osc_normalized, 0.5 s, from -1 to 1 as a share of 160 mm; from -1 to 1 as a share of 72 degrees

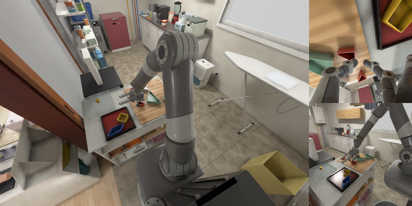R 616 45 97, 35 9 -93, 25 95 18, 15, tips 0 -20 176, 30 125 157, 0 18 178, -30 125 157. Base. Camera 10 127 814, 57 -24 -79, -39 -92 0

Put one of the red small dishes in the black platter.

[0.051, -0.068, -0.050, -0.024, -0.023, 0.043, 0.80, 0.000, 0.000, 0.000, 0.000, 0.000, 0.000, 0.000, 0.000, 0.000, 0.000, 0.000, 0.000, 0.000, 0.000, 0.000]
